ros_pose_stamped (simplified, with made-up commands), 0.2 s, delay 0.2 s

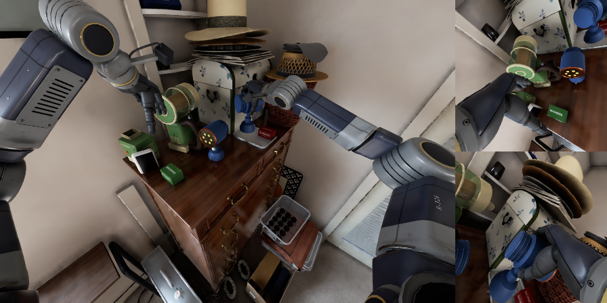R 731 -170 216, 58 15 -80, 78 20 60, 80, tips 15 0 125, 21 95 126, 4 95 126, -12 96 122, -27 94 108. L 543 134 251, 2 0 -100, -100 -1 -2, 96, tips 15 12 123, 21 -106 124, 4 -106 125, -13 -107 122, -28 -104 102. Camera 122 -38 449, 78 -6 -62, -9 -100 -2
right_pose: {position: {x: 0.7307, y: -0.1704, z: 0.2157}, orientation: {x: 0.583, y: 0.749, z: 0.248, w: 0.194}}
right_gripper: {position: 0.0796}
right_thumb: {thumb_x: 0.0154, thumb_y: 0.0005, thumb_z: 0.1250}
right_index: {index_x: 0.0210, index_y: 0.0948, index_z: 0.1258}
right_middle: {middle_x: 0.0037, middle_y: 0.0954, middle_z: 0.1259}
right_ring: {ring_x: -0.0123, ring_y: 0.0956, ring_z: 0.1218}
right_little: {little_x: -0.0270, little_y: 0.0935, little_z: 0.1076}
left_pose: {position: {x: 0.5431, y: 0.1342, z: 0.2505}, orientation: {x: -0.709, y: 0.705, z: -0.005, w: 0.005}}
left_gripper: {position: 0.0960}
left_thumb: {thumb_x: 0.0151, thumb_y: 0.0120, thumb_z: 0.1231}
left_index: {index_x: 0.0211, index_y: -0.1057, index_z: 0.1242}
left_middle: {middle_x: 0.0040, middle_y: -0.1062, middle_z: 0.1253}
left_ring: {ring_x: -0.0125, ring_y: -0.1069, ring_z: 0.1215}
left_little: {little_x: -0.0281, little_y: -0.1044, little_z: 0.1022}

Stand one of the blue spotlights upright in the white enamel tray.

right_pose: {position: {x: 0.8129, y: -0.2082, z: 0.2053}, orientation: {x: 0.606, y: 0.730, z: 0.244, w: 0.202}}
right_gripper: {position: 0.0651}
right_thumb: {thumb_x: 0.0134, thumb_y: 0.0335, thumb_z: 0.1230}
right_index: {index_x: 0.0208, index_y: 0.0771, index_z: 0.1267}
right_middle: {middle_x: 0.0047, middle_y: 0.0894, middle_z: 0.1259}
right_ring: {ring_x: -0.0116, ring_y: 0.0906, ring_z: 0.1225}
right_little: {little_x: -0.0277, little_y: 0.0924, little_z: 0.1083}
left_pose: {position: {x: 0.5430, y: 0.1346, z: 0.2502}, orientation: {x: -0.709, y: 0.705, z: -0.006, w: 0.005}}
